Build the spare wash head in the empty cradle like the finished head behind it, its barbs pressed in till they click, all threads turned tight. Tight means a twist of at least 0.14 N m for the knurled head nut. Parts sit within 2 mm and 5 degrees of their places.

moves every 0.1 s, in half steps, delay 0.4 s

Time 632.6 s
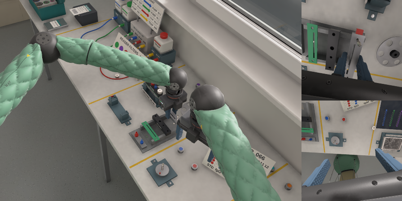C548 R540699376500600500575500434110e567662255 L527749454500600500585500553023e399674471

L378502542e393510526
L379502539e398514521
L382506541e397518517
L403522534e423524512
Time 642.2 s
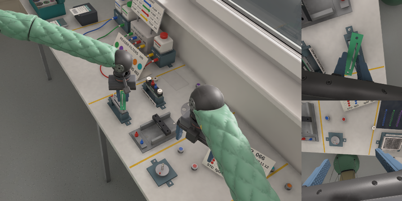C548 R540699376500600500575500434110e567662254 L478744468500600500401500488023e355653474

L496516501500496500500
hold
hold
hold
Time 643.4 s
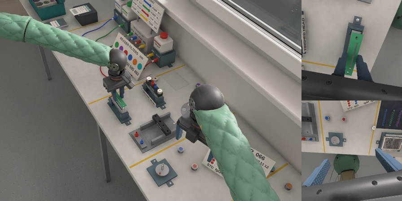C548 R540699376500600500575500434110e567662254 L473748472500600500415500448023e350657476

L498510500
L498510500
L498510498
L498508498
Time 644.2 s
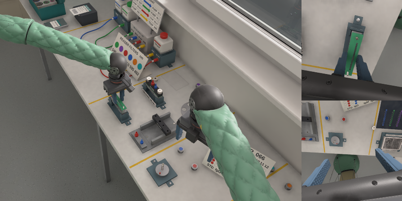C548 R540699376500600500575500434110e567662254 L473752472500600500415500448023e351659477

L496510499
L498508498
L498510498
hold
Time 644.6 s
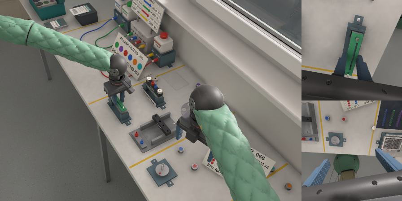C548 R540699376500600500575500434110e567662254 L473755472500600500415500448023e352660477

hold
L498500500500500500512
hold
hold
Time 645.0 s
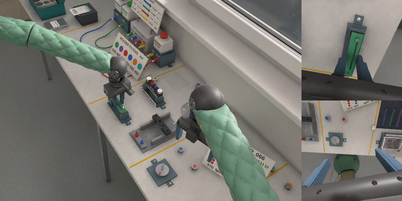C548 R540699376500600500575500434110e567662254 L473757472500600500415500448023e352661478

hold
hold
L498482498
L498464498500500500503e507488496
L512442489e519478492
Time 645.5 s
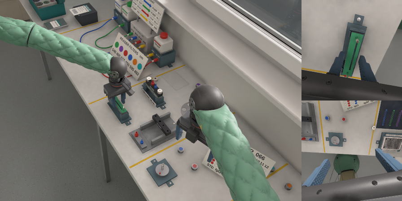C548 R540699376500600500575500434110e567663254 L473757472500600500415500448035e352662478

L532428477e538472488
L563442460e571478485
L591472444e605490484
L605498437e623502483
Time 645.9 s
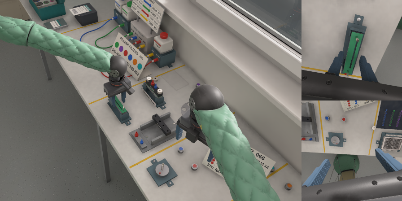C548 R540699376500600500575500434110e567662254 L473753472500600500415500448038e352658477

L609502435e628502476
L607500435e625508472
L607498433e624514468
L596504439e614518468
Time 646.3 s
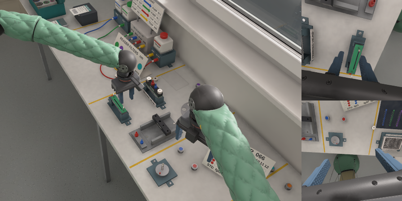C548 R540699376500600500575500434110e567662254 L485744465500600500415500448038e363654474

L581512448e598522470
L554520466
L525526485
L504518497
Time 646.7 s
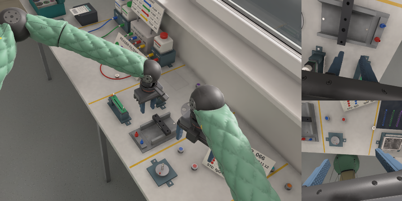C548 R540699376500600500575500434110e567662254 L508745453499600500415499448038e387654469

hold
hold
hold
L498508500
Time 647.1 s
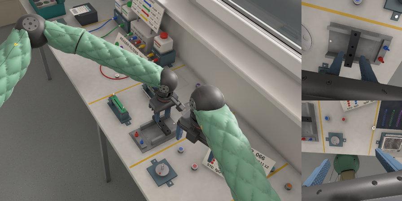C548 R540699376500600500575500434110e567662255 L521750445499600500415499448038e400657465

L498520500
L498534500500498500500
L498538500e521528502
L498532500e518524500
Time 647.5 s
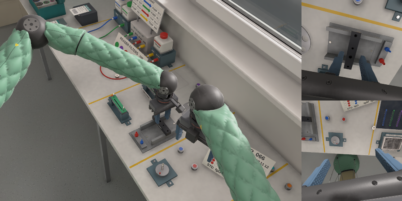C548 R540699376500600500575500434110e567662254 L520750445500600500415500448038e400657465

L498520498
L496508499
hold
hold
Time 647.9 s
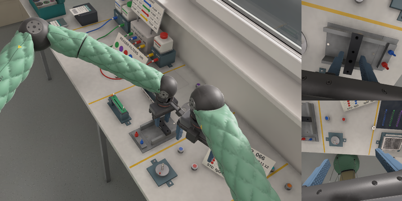C548 R540699376500600500575500434110e567662254 L521758445500600500415500447038e402661466

L498498500500500498462
hold
hold
hold
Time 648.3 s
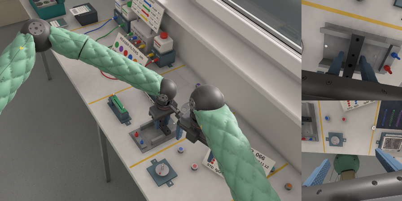C548 R540699376500600500575500434110e567662254 L521760445500600500415500447038e402661466

hold
hold
L498480498
L496460501
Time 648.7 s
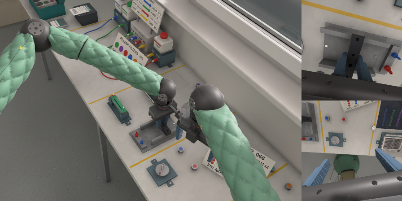C548 R540699376500600500575500434110e567662254 L521760445500600500415500447024e402661466

L494426501e498478492
L485402505e486466493
L457408521e460468504
L421440543e431484522
L398470560e411498533
L393482563e408504531
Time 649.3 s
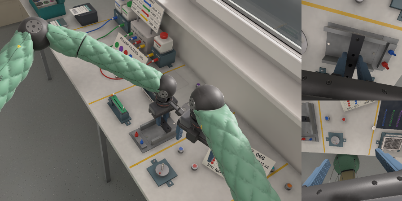C548 R540699376500600500575500434110e567662254 L520750446500600500415500447024e399655465

L393490563500500502500e408510529
L394488561e407512525
L394490559e406514521
L396494558e408518519
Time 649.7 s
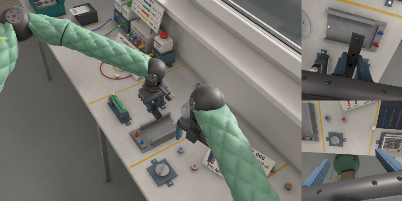C548 R540699376500600500575500434110e567662255 L507740453501600500415501447024e384651469

L416514548e432524516
L443538532e464530516
L471546516e494528511
L491532504
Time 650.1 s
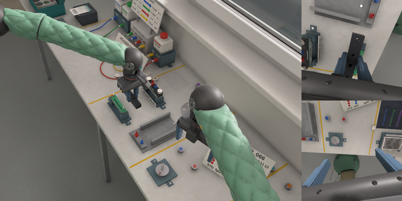C548 R540699376500600500575500434110e567662254 L486738465500600500415500447024e362652473

L498512498
hold
L498496498
hold
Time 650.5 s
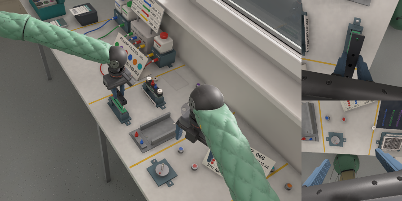C548 R540699376500600500575500434110e567662254 L473744472500600500415500447024e350656476

hold
L498496500
hold
L500496500
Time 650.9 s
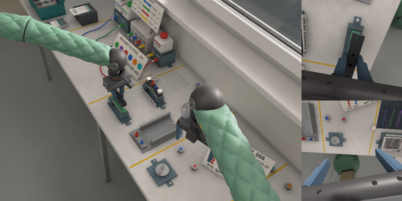C548 R540699376500600500575500434110e567662254 L473747472500600500415500447024e350657476

hold
hold
hold
hold
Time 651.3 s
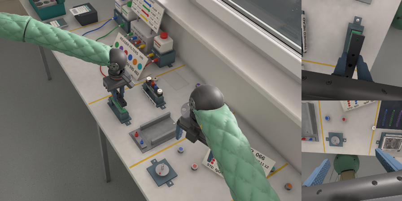C548 R540699376500600500575500434110e567662254 L473747472500600500415500447024e350657476

L496498499500500498500
L496502499
L496506499
L498508500
L498510500
L498510498
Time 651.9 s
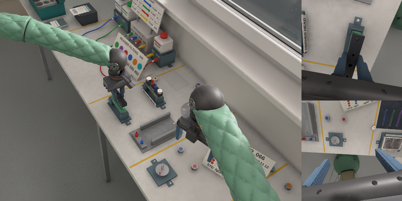C548 R540699376500600500575500434110e567662254 L473747472501600500415501447024e350657476

L498508498
L498508500
L498508500
L498508498
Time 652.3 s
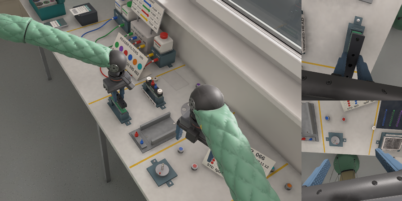C548 R540699376500600500575500434110e567662254 L473749472501600500415501447024e350658477

L498508498
L498508498
L498508500
L498508500
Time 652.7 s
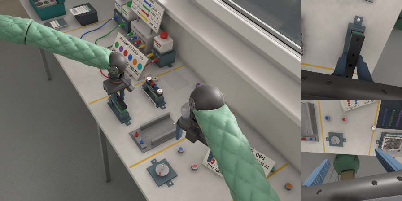C548 R540699376500600500575500434110e567662254 L473752472501600500415501447024e351660477

L498510498e518504500
L498510498e518504500
Le515510503
hold
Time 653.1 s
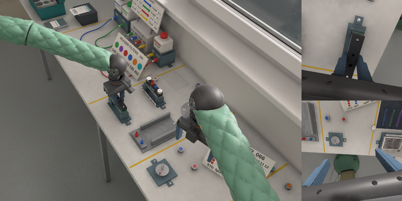C548 R540699376500600500575500434110e567662254 L473754472501600500415501447024e351661477

hold
hold
L498500500500500500511
hold
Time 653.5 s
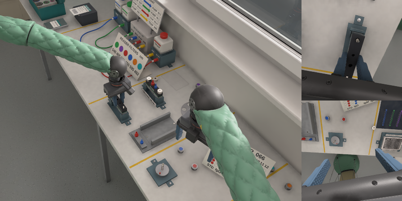C548 R540699376500600500575500434110e567662254 L473756472501600500415501447024e352661478

hold
L498498498
L498488498
L498470498
L504454489500500500493
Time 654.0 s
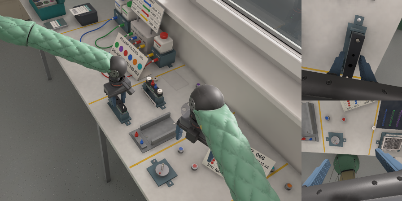C548 R540699376500600500575500434110e567662254 L473756472500600500415500447035e352661478

L517444464e529476490
L533454434e552472485
L548482408e575482487
L557510392e593494487
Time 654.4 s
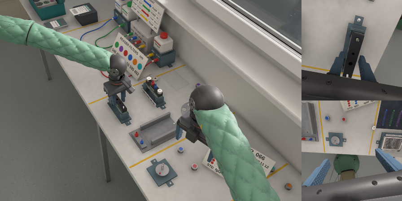C548 R540699376500600500575500434110e567662254 L473752472501600500415500447035e351659477

L559520390e603496483
L554524397
L544526409
L531528432
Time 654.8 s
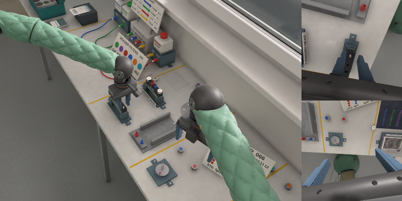C548 R540699376500600500575500434110e567662254 L481747458500600500415500447028e359654475

L515528464
L503524487
Le516512501
hold
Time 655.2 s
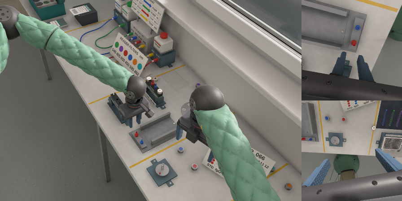C548 R540699376500600500575500434110e567662254 L492752438500600500415500447028e376653471

hold
hold
L500514500
L500532500
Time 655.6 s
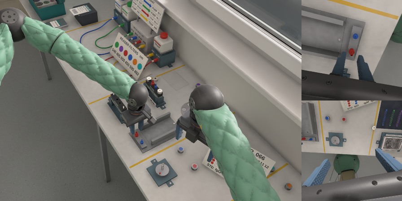C548 R540699376500600500575500434110e567662255 L494757435500600500415500447028e381655471

L498538498
L498530498
L498518498
hold
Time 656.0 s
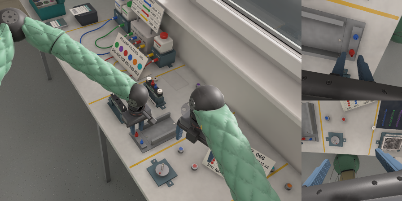C548 R540699376500600500575500434110e567662254 L494759435500600500415500447028e382655471

hold
L498496498500500500472
hold
hold
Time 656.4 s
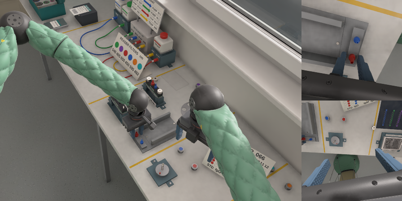C548 R540699376500600500575500434110e567662254 L494765435500600500415500447028e384659472

hold
hold
hold
L496480501
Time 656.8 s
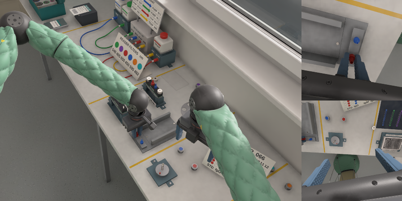C548 R540699376500600500575500434110e567662254 L494764435500600500415500447014e384659472

L496460501e501486494
L495428505e490474492
L490408512e478470492
L474416544e454480503
L455446577e438500515
L441470600e427516523
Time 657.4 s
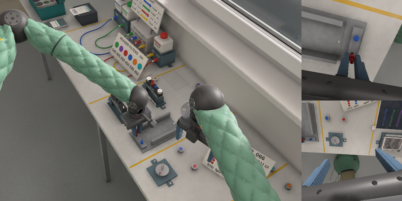C548 R540699376500600500575500434110e567662254 L494760435500600500415500447014e383656471

L440486604e431524522
L440490606e433526520
L441492602e440524515
L445496591e449524513
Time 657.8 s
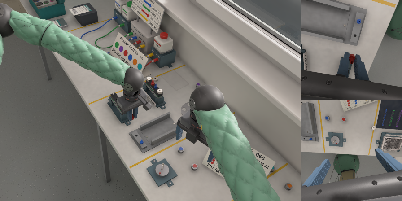C548 R540699376500600500575500434110e567662255 L486745448500600500415500447014e367652473

L456504572e466524511
L474514544
L488522519
L498516500
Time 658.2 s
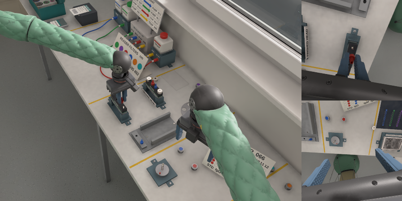C548 R540699376500600500575500434110e567662254 L476744467500600500415500447014e355654475

L500504498
hold
hold
hold
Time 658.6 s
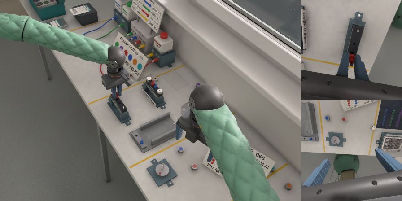C548 R540699376500600500575500434110e567662254 L471748475500600500415500447014e348658477

hold
L498500498
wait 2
L498496498
hold
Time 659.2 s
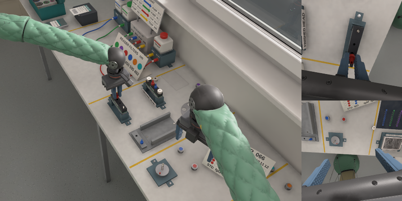C548 R540699376500600500575500434110e567662254 L471747475500600500415500447014e348658477

hold
L498500498
L497502496
L497506496
L498508498
L498510500
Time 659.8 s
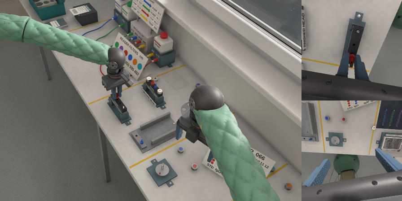C548 R540699376500600500575500434110e567662254 L471748475500600500415500447014e349658477

L498510500
L498510498
L498508498
L498514498
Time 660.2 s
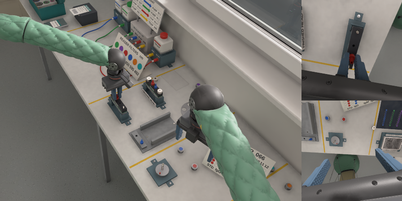C548 R540699376500600500575500434110e567662254 L471749475500600500415500447014e349659477

L498518500
L498522498
L498526498
hold
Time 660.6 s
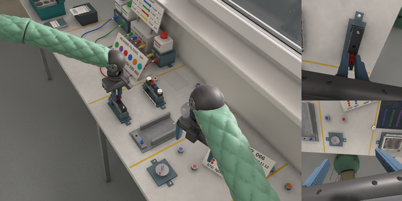C548 R540699376500600500575500434110e567662254 L471750475500600500415500447014e349660477

hold
L498512498e515506501
L498500498500500500512
L498498498
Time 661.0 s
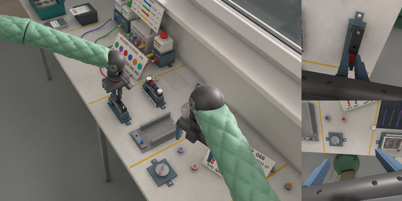C548 R540699376500600500575500434110e567662255 L471751475500600501415501447014e350660477

hold
hold
L496490499
L498478498
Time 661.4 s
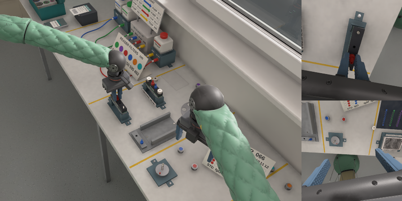C548 R540699376500600500575500434110e567663255 L471751475500600500415500447014e350659477

L501464494
L517460466
L533468434e553478489
L550488408e577482488
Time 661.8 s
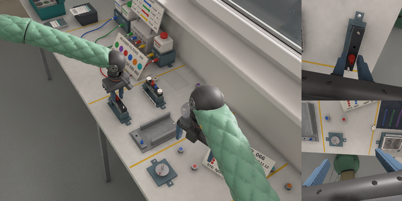C548 R540699376500600500575500434110e567662254 L471750475500600501415500447026e349659477

L556506396e589490488
L557520392e595498486
L557522392e599498484
L557520392e602502481
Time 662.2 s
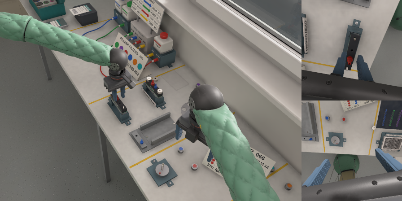C548 R540699376500600500575500434110e567662254 L475744468500600500415500447026e353655475

L556520394e601504477
L546524409e591510477
L538528425e578516482
L521530455e553520491
